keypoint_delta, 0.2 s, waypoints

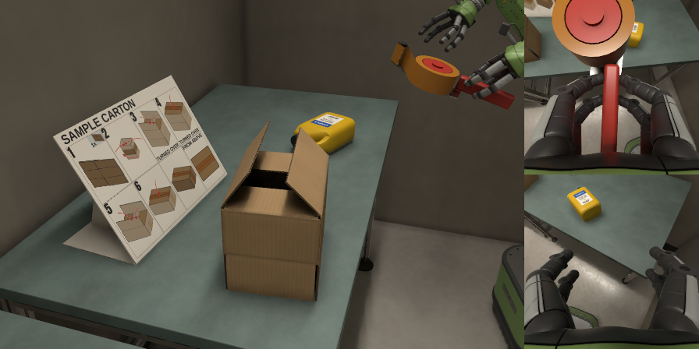R 557 391 1647, -72 67 -18, -24 0 97, 109, tips 18 -63 147, 18 62 147, -18 62 147, -18 -62 147. L 506 389 1167, -67 67 33, 44 0 90, 15, tips 18 15 145, 18 -16 145, -18 -16 145, -18 15 145. Base. Camera 651, 0 47 88, 100 1 0

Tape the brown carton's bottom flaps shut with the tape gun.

R499500499502500496500500505i500500500m500500500r500500500 L500500499492499486506498514t500472484i500540475m500541473r500462476 B509542497
